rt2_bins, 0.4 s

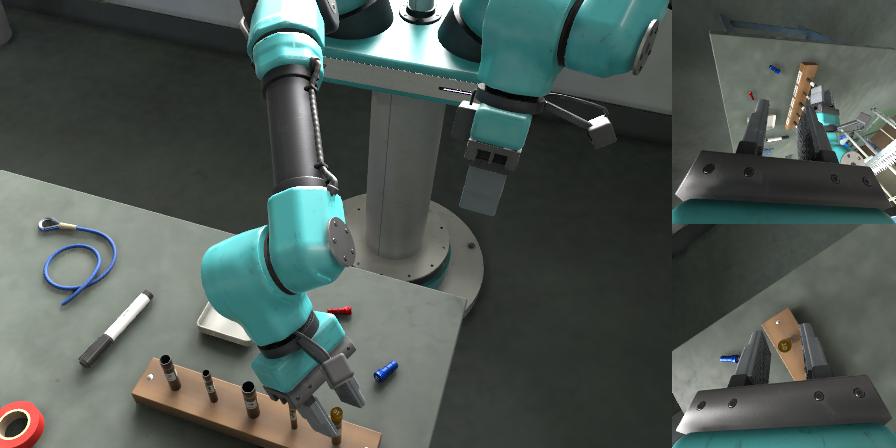R 871 88 111, 27 56 -78, 91 -43 0, 36. L 656 193 276, 41 -4 -91, 91 -6 41, 34. Camera 1173 179 788, -63 -19 -75, -29 96 0

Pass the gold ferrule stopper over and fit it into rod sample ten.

0 124 119 148 128 128 128 158 128 128 128 128 128 128 164
